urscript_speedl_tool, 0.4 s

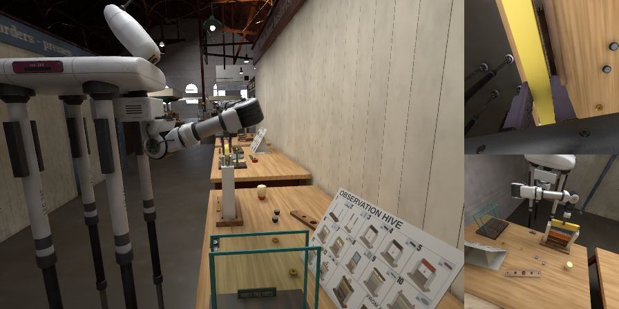R -34 213 1218, 0 100 8, 100 0 4, 23. Base. Camera 560, -1 19 98, 100 3 0

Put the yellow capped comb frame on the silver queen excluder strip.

speedl(in_tool([-0.009, -0.001, 0.022, 0.00, 0.00, 0.00]), a=5)
rq_move(255)
set_base([0.000, 0.000, 0.000])
